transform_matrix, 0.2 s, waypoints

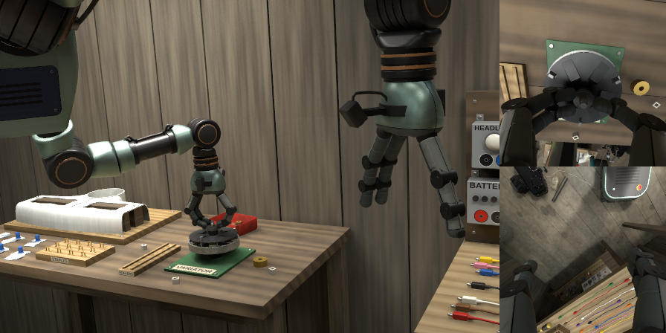R 447 -431 1121, 0 0 -100, 0 100 0, 126, tips 0 -75 146, 12 74 147, -12 74 147. L 463 362 882, 1 -1 -100, 66 -75 1, 20, tips 0 21 130, 12 -16 131, -12 -16 131. Base. Camera 28 -981 1323, 37 91 -21, 92 -39 -7
right matrix: -1.000 0.000 -0.002 0.447 0.000 1.000 0.002 -0.431 0.002 0.002 -1.000 1.121; gripper: 0.126; thumb: 0.000 -0.075 0.146; index: 0.012 0.074 0.147; middle: -0.012 0.074 0.147
left matrix: 0.754 0.657 0.010 0.463 0.657 -0.754 -0.008 0.362 0.002 0.013 -1.000 0.882; gripper: 0.020; thumb: 0.000 0.021 0.130; index: 0.012 -0.016 0.131; middle: -0.012 -0.016 0.131
base: 0.000 0.000 0.000

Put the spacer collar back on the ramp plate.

right matrix: -1.000 0.000 -0.001 0.447 0.000 1.000 0.001 -0.431 0.001 0.001 -1.000 1.121
left matrix: 0.754 0.657 0.010 0.464 0.657 -0.754 -0.009 0.363 0.002 0.013 -1.000 0.886; gripper: 0.036; thumb: 0.000 0.030 0.130; index: 0.012 -0.027 0.131; middle: -0.012 -0.026 0.131
